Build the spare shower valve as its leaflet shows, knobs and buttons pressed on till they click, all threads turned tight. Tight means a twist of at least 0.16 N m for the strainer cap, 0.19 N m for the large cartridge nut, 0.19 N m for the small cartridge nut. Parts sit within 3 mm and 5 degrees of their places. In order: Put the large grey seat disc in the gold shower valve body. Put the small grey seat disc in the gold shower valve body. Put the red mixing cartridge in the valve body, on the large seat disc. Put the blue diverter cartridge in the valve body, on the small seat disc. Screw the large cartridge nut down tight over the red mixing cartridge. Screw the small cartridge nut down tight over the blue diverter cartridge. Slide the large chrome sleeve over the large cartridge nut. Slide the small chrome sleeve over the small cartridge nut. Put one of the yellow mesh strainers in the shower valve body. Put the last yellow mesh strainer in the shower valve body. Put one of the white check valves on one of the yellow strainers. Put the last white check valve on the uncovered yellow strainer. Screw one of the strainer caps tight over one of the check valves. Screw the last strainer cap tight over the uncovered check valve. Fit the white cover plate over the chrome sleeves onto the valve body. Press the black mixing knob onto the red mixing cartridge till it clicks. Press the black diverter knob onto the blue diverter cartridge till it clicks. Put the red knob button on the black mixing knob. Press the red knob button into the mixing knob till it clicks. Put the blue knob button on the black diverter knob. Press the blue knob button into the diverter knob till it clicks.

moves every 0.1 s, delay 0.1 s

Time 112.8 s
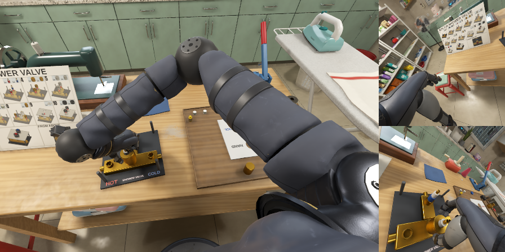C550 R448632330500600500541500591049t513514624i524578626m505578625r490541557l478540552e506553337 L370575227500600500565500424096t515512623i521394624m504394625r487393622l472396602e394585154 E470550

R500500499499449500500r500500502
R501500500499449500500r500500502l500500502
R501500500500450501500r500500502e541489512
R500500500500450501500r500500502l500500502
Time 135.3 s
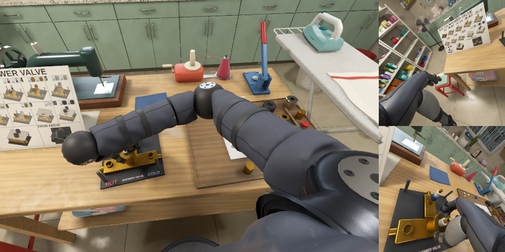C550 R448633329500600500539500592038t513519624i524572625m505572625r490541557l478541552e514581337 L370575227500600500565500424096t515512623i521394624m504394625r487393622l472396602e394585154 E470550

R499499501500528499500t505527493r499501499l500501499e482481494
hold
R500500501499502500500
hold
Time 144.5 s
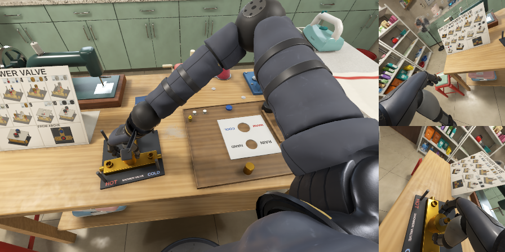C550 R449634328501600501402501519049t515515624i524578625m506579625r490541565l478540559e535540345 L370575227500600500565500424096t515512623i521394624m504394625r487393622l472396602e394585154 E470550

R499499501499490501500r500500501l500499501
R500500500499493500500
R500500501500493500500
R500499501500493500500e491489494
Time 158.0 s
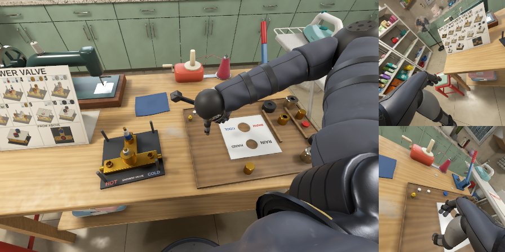C550 R523625354500600500540500592050t515514624i524579625m506579625r491540566l479539560e588549337 L370575227500600500565500424096t515512623i521394624m504394625r487393622l472396602e394584154 E470550

R552506516501482500500e564521438
R551506517501482500500e553520434
R550505517501481500500e542517435
R550506516500481500500e531513440
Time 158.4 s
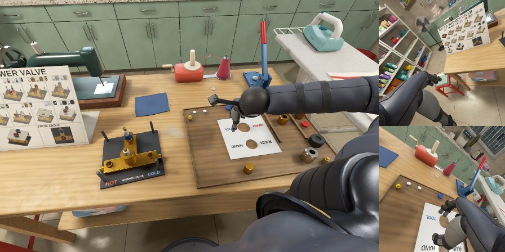C550 R545628361500600500514500599050t515514624i524579625m506579625r491540566l479539560e616559311 L370575227500600500565500424096t515512623i521394624m504394625r487393622l472396602e394585154 E470550

R551507516500481500500e522511447
R551506516500481500500
R551505516500481500500
R550506516500481500500
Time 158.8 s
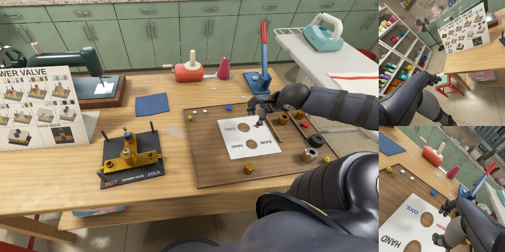C550 R567631368500600499485501599050t515514624i524579625m506579625r491540566l479539560e626563289 L370575227500600500565500424096t515512623i521394624m504394625r487393622l472396602e394585154 E470550

R548506516501482500500
R545505516501483500500
R543504514501483500500
R539504513500482500500
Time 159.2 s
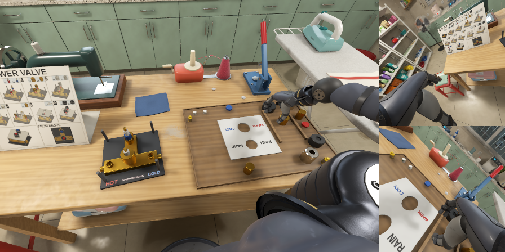C550 R588634375500600499460501591050t515514624i524579625m506579625r491540566l479539560e628560284 L370575227500600500565500424096t515512623i521394624m504394625r487393622l472396602e394585154 E470550

R531504510500481500500
R521502508501481500500
R511501504501486500500
R503500501
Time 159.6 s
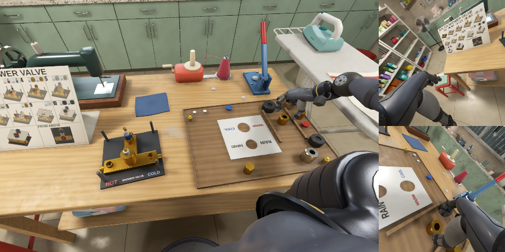C550 R602635380500600500437500577050t515514624i524579625m506579625r491540566l479539560e626563288 L370575227500600500565500424096t515512623i521394624m504394625r487393622l472396602e394585154 E470550

hold
hold
hold
R499505500
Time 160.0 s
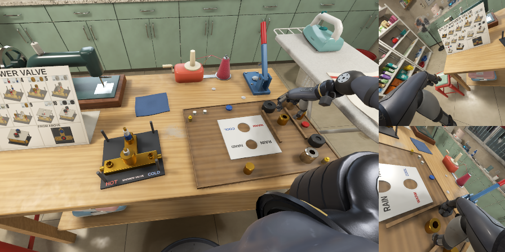C550 R603635380500600500432500574050t515514624i524579625m506579625r491540566l479539560e626563289 L370575227500600500565500424096t515512623i521394624m504394625r487393622l472396602e394585154 E470550

R499511500
R499513500
R499513500
R500511500
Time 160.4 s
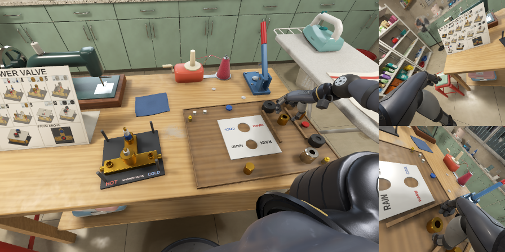C550 R603638380500600500433500574050t515514624i524579625m506579625r491540566l479539560e626563290 L370575227500600500565500424096t515512623i521394624m504394625r487393622l472396602e394585154 E470550

R500507500
R500503500
hold
hold
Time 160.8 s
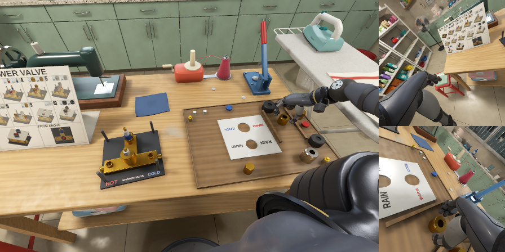C550 R602642380500600500433500574050t515514624i524579625m506579625r491540566l479539560e625564291 L370575227500600500565500424096t515512623i521394624m504394625r487393622l472396602e394585154 E470550

R500501500t500504500i500496500m500496500
R500502500t500505500i500495500
Rt500505500m500495500
Rt500504500i500496500m500496500
Rt500503500i500496500m500496500
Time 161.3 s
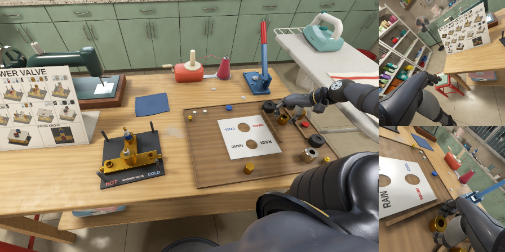C550 R602643380500600500433500574041t515519624i524574625m506575625r491540566l479539560e625564292 L370575227500600500565500424096t515512623i521394624m504394625r487393622l472396602e394585154 E470550

Rt500498500i500496500m500496500
Rt500498500i500496500m500496500
Ri500496500m500496500
Ri500496500m500495500
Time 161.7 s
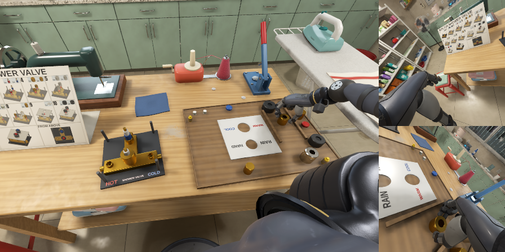C550 R602643380500600500433500574036t515518624i524569625m506570625r491540566l479539560e625564292 L370575227500600500565500424096t515512623i521394624m504394625r487393622l472396602e394585154 E470550

Ri500496500m500498500
Rt501506500i499499500
Rt501515498i499496499m500496498r499500498l500501498
R500499500500499500500t501518496i499495498m500494497r500500497l501500497
R500493500500494500500t501516497i499494498m500493497r500500497l501500497
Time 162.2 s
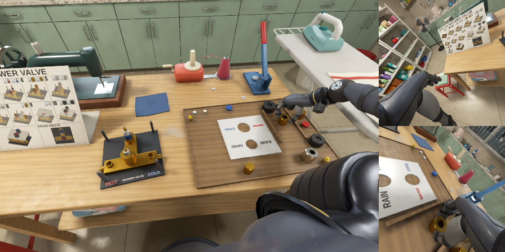C550 R602643380500600500433500574033t515519624i524567625m506568625r490540565l479539559e625564292 L370575227500600500565500424096t515512623i521394624m504394625r487393622l472396602e394585154 E470550

R496486499500489500500t501516497i499491498m500491497r500500497l501500497
R479481496500486500500r500500497
R462480493500486500500t501517497m500490497r500500497l500500498
R452484491500486500500t501520496i499491498m500490497r500500497l500500498
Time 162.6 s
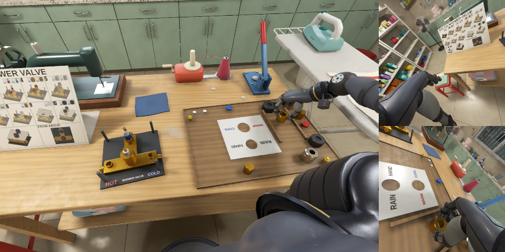C550 R596637379500600500421500561032t515520624i524567625m506567625r490540561l479539555e625564292 L370575227500600500565500424096t515512623i521394624m504394625r487393622l472396602e394585154 E470550

R449489491500486500500t502523494i498490497m499489496l500500498
R448491491500486500500t502524494i498489497m499488496r500501498l500501498
R448491491500486500500l500501498
R448491490499486500500t501523494r499501499
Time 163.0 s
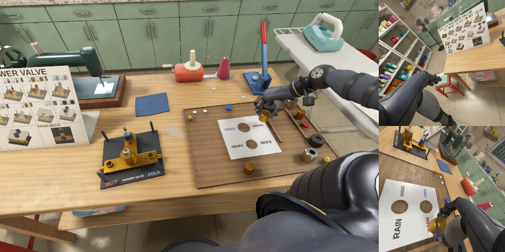C550 R574632375500600500410500543031t515521624i524566625m506567625r491541558l479540553e624562295 L370575227500600500565500424096t515512623i521394624m504394625r487393622l472396602e394585154 E470550

R447491490500487501500
R447492490500488501500r499501499l500501499
R448492491500490500500
R448491491500491500500
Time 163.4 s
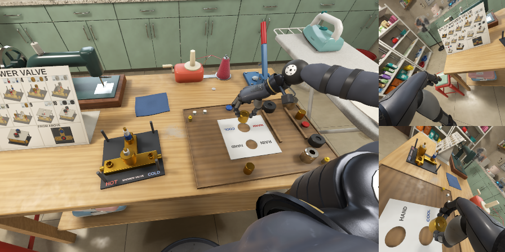C550 R554629371500600500404500527031t515521624i524566625m506567625r490541557l478541551e620560304 L370575227500600500565500424096t515512623i521394624m504394625r487393622l472396602e394585154 E470550

R448491490500491500500r500502499
R448491490500491501500
R448491490500491501500e477490530 Le500499500
R448491490500491500500
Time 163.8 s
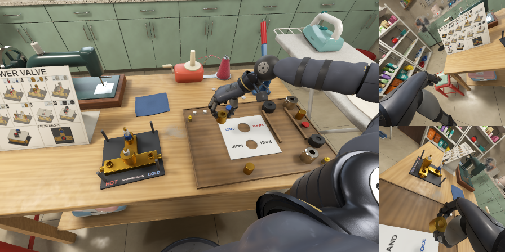C550 R528625366500600500401500512031t515521624i524566625m506567625r490543556l478541551e613557315 L370575227500600500565500424096t515512623i521394624m504394625r487393622l472396602e394585154 E470550

R448490491500491500500
R448492490500490500500
R449492491500490501500
R449492491500491501500e460489527
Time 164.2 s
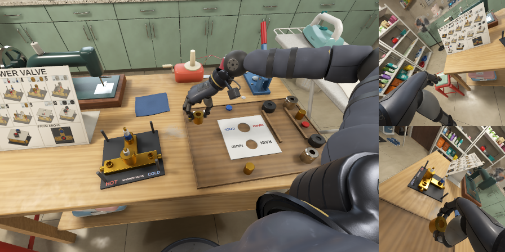C550 R508621363501600500400501499031t515521624i524566625m506567625r490543556l478541551e600553329 L370575227500600500565500424096t515512623i521394624m504394625r487393622l472396602e394585154 E470550

R448491490500491500500e458489525
R448490491500491500500e455493523
R448491490500491501500e454495520
R448492490500491501500e453497517
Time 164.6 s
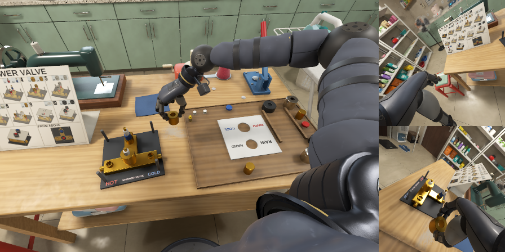C550 R483617358501600500401501483031t515521624i524566625m506567625r490543556l478541551e581549340 L370575227500600500565500424096t515512623i521394624m504394625r487393622l472396602e394584154 E470550

R448492490500491500500e452499514
R448492491500491500500e449499511
R449493491501491501500e449500508
R453496491501491501500e455503504
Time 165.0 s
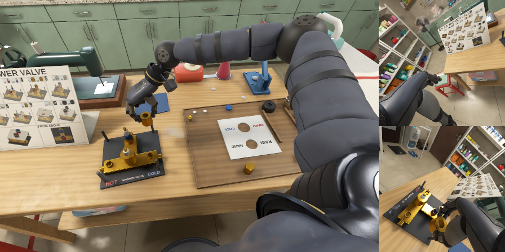C550 R460614354501600500405501470031t515521624i524566625m506567625r490543556l478541551e560548346 L370575227500600500565500424096t515512623i521394624m504394625r487393622l472396602e395585154 E470550

R460498492500491501500e457507502
R471500495500491501500e468508500
R481501496500491500500
R491501498
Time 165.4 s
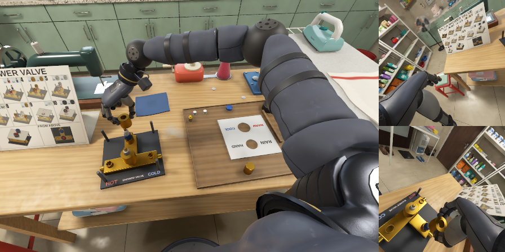C550 R445613351500600500410500457031t515521624i524566625m506567625r490543556l478541551e542550348 L370575227500600500565500424096t515512623i521394624m504394625r487393622l472396602e395584154 E470550

hold
R500500500501500501500
hold
hold
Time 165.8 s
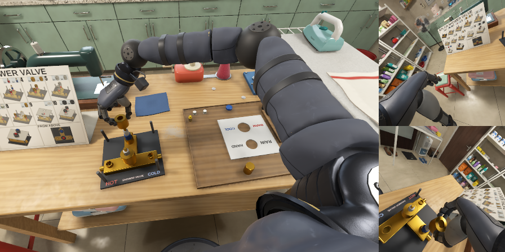C550 R443614351500600500411500454031t515521624i524566625m506567625r490543556l478541551e538551347 L370575227500600500565500424096t515512623i521394624m504394625r487393622l472396602e394584154 E470550

hold
R501503499
R502508498
R501513498
R500516499
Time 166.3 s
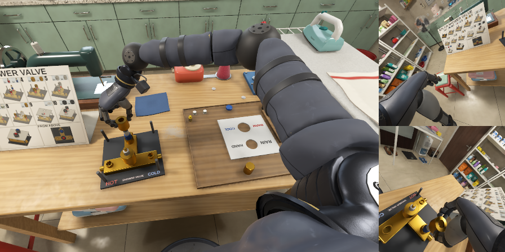C550 R443615350500600500411500454031t515521624i524566625m506567625r490543556l478541551e539552348 L370575227500600500565500424096t515512623i521394624m504394625r487393622l472396602e394584154 E470550

R500517500
R500517500
R500516500e497507500
R500517500e495506500
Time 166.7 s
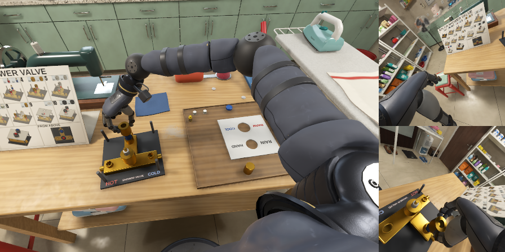C550 R443624350500600500411500454031t515521624i524566625m506567625r490543556l478541551e538556348 L370575227500600500565500424096t515512623i521394624m504394625r487393622l472396602e394584154 E470550

R500517500
R500516500
R500511500
R501506500500500500500
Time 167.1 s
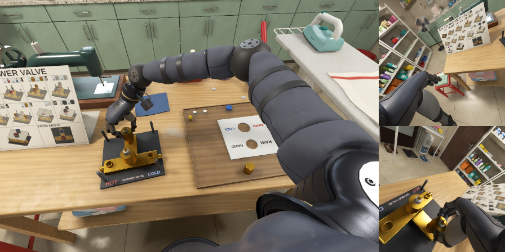C550 R443631350500600500411500454031t515521624i524566625m506567625r490543556l478541551e537560347 L370575227500600500565500424096t515512623i521394624m504394625r487393622l472396602e395584154 E470550

hold
hold
hold
R501500501500510500500t500524494m500487495
R500500501500519500500t501525493i498488496
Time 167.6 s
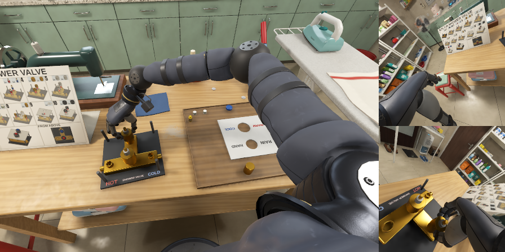C550 R443632350500600500411500454031t515521624i524566625m506568625r490543556l478541551e537561347 L370575227500600500565500424096t515512623i521394624m504394625r487393622l472396602e395584154 E470550

R501500502500524500500e504478501
R501500502500525500500 Le500499500
R500501502500526500500e490462496
R500501502500525500500
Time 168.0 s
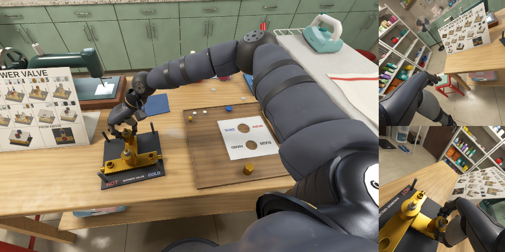C550 R443633350500600500401500485031t514521624i524567625m506568625r490543556l478541551e539553348 L370576227500600500565500424096t515512623i521394624m504394625r487393622l472396602e395585154 E470550

R501500502501521499500
R501500502500517499500e473461485
R502501501500516500500e483478490
R502501501500516500500
